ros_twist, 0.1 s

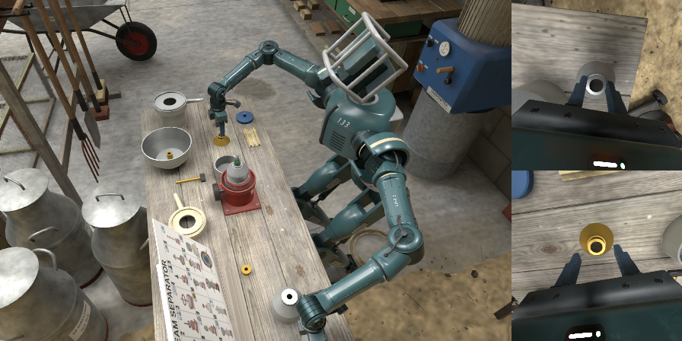R 492 -345 792, 0 0 -100, -11 99 0, 60. L 383 600 757, -21 3 -98, 15 99 0, 34. Base. Camera 654 885 1854, -18 -65 -74, -97 25 1

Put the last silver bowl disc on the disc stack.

right_twist: {linear: {x: 0.000, y: 0.000, z: 0.000}, angular: {x: 0.00, y: 0.00, z: 0.00}}
right_gripper: {position: 0.060}
left_twist: {linear: {x: 0.000, y: 0.000, z: 0.055}, angular: {x: 0.00, y: 0.00, z: 0.00}}
left_gripper: {position: 0.023}
cmd_vel: {linear: {x: 0.000, y: 0.000}, angular: {z: 0.00}}
